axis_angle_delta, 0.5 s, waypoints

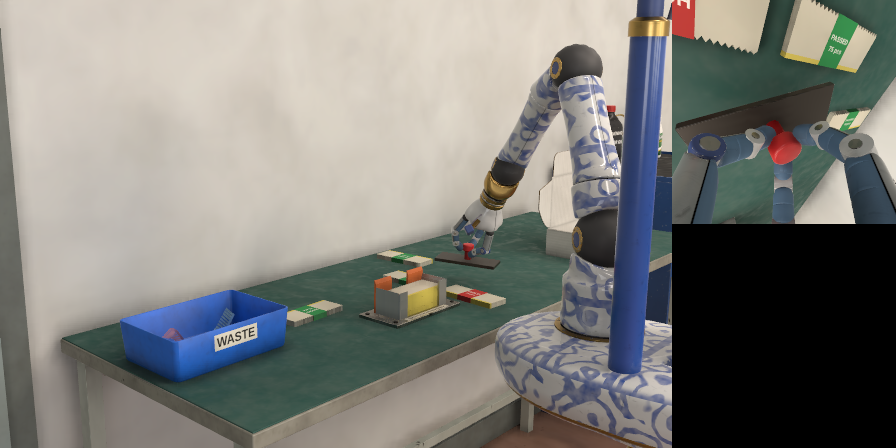R 528 -246 912, 52 -16 -84, 81 -24 54, 19, tips 0 -17 145, 16 8 145, -16 8 146. Base. Camera -591 1356 1387, 68 -70 -21, -71 -70 -1

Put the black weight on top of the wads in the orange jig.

position: -0.6 6.8 3.7; rotation: 0.01 0.03 1.00 20.5; gripper: 0.4; thumb: 0.0 1.7 -1.0; index: -2.4 -1.0 -1.5; middle: 2.5 -1.2 -1.6
base: 0.0 0.0 0.0
